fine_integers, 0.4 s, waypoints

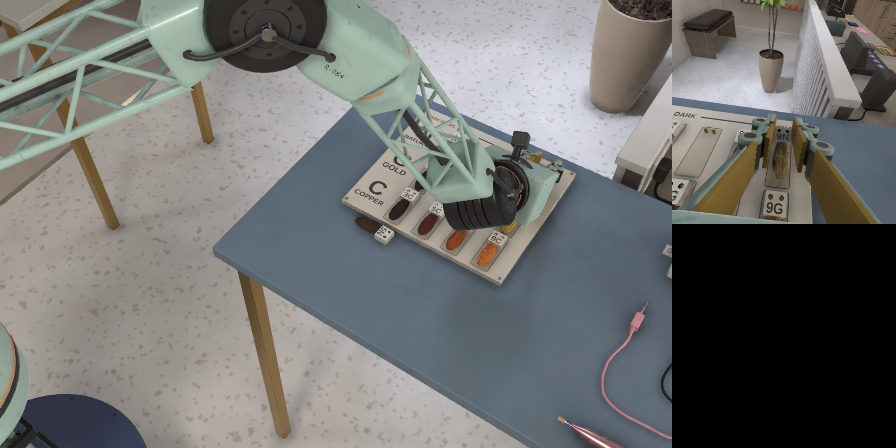R 651 912 60, 0 84 -55, 100 0 0, 25. Camera 914 -45 1082, -38 49 -78, 81 58 -3
65063,91154,6007,-16187,-16214,-8739,2457

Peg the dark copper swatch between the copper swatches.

65060,91111,4611,-16180,-16188,-8769,0
